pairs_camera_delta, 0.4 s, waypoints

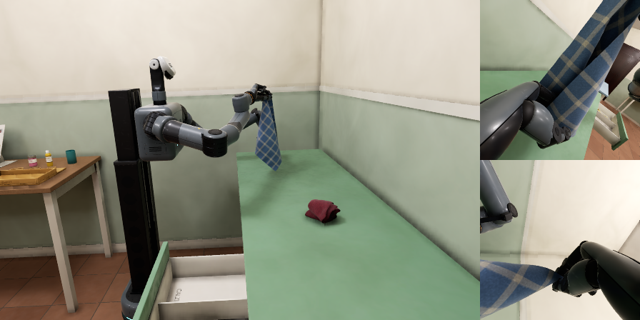R 145 -325 1615, 91 3 42, -26 -75 61, 0, tips 16 41 125, 24 53 126, 6 46 124, -14 43 56. L 118 -105 1706, -52 61 -60, -81 -12 57, 20, tips 17 -28 124, 25 -65 125, 6 -64 125, -13 -40 67. Base. Camera 1338, -4 -96 -26

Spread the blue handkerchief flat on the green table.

R: position x=+0 y=+0 z=+0 thumb thumb_x=+3 thumb_y=+25 thumb_z=-10 index index_x=-1 index_y=-15 index_z=-6 middle middle_x=+0 middle_y=-9 middle_z=-5 ring ring_x=+0 ring_y=+0 ring_z=+0 | L: position x=+0 y=+0 z=+0 grip=-16 thumb thumb_x=+0 thumb_y=-8 thumb_z=+0 index index_x=-1 index_y=+9 index_z=+0 middle middle_x=+0 middle_y=+10 middle_z=+0 ring ring_x=+0 ring_y=+0 ring_z=+0 | base forward=+0 left=+0 turn_left=+0.0
